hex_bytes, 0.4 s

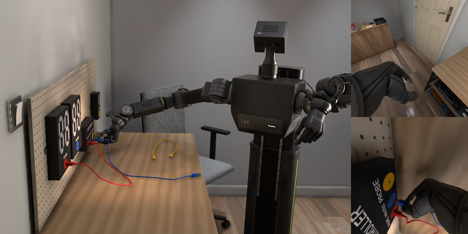R -341 568 1797, -56 1 -83, 2 100 0, 3, tips 14 28 104, 13 48 106, 5 38 53, -8 35 48, -18 35 44. L 398 373 1231, -47 84 29, 12 -26 96, 13, tips 12 -21 104, 13 -57 105, 6 -36 62, -8 -34 55, -18 -32 50. Base. Camera 654, 1 24 97, 100 -3 0

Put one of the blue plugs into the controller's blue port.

8397F680C7AE803833FF6800800800800800800800800800800800800800800800800800800800800800D7B800800800800800800800800800800800800800800800800800800
